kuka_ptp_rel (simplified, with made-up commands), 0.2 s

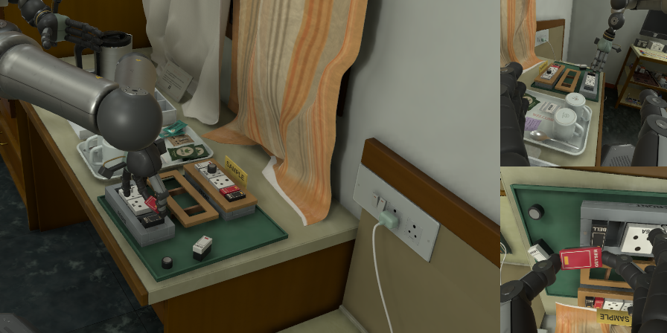R joints 87 92 -99 144 -83 -22 63, 312 -406 118, 16 -13 -98, 21 97 -10, 40, tips 0 -32 144, 23 78 145, 0 25 146, -23 81 144. L joints 50 51 -50 90 -58 56 131, 510 106 284, -19 -98 -7, -98 18 10, 126, tips 0 76 145, 23 -74 147, 0 -74 147, -23 -74 147. Torso joints 695. Camera -506 -1253 927, 69 50 -52, 62 -78 8

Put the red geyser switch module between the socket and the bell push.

R: PTP_REL {A1 -0.27, A2 -1.35, A3 -0.06, A4 -0.10, A5 -0.46, A6 0.21, A7 -0.09}
R: GRIP(25.4)
